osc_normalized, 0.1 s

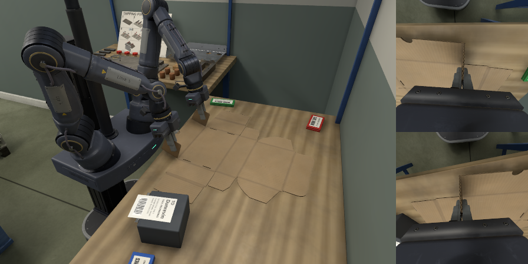R 366 -47 892, 26 0 -97, -1 100 0, 2. L 366 188 894, 26 0 -97, 0 100 0, 2. Base. Camera 805 -650 1471, -40 72 -57, 88 47 -3

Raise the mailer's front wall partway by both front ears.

[0.031, 0.000, -0.001, -0.007, 0.152, 0.002, 1.00, 0.031, -0.001, 0.000, 0.006, 0.148, 0.001, 1.00, 0.000, 0.000, 0.000]
